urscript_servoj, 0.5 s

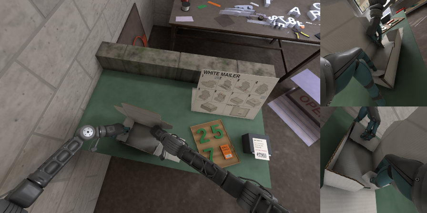R joints 4 20 -51 96 -2 -42 13, 407 -1 902, 18 -4 -98, 72 69 11, 0, tips 15 41 123, 16 52 126, 7 45 63, -10 43 55. L joints 12 48 -45 88 97 -42 -77, 423 201 919, 6 -18 -98, -27 94 -19, 79, tips 12 29 115, 18 -56 125, 11 -74 123, -10 -40 66. Torso joints 597. Base. Head -5 66. Camera 220 -6 1738, 41 -4 -91, -9 -100 0
servoj([0.0626, 0.3466, -0.8931, 1.6750, -0.0414, -0.7255, 0.2274]) # right
rq_move(255) # right
set_thumb([0.015, 0.041, 0.123]) # right
set_index([0.016, 0.052, 0.126]) # right
set_middle([0.007, 0.045, 0.063]) # right
set_ring([-0.010, 0.043, 0.055]) # right
servoj([0.2095, 0.8318, -0.7809, 1.5354, 1.6945, -0.7325, -1.3432]) # left
rq_move(45) # left
set_thumb([0.012, 0.029, 0.115]) # left
set_index([0.018, -0.056, 0.125]) # left
set_middle([0.011, -0.074, 0.123]) # left
set_ring([-0.010, -0.040, 0.066]) # left
set_torso([0.597])
set_base([0.000, 0.000, 0.0000])
set_head([-0.0884, 1.1512])

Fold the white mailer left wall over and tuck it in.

servoj([0.0615, 0.3419, -0.8998, 1.6358, -0.0392, -0.7081, 0.2261]) # right
set_thumb([0.021, 0.074, 0.104]) # right
set_index([0.025, 0.016, 0.103]) # right
servoj([0.3714, 0.6966, -0.7837, 1.2440, 1.8407, -1.1505, -1.7663]) # left
rq_move(47) # left
set_thumb([0.012, 0.031, 0.114]) # left
set_index([0.018, -0.055, 0.125]) # left
set_ring([-0.010, -0.040, 0.065]) # left
set_torso([0.596])
set_base([0.000, 0.000, 0.0001])
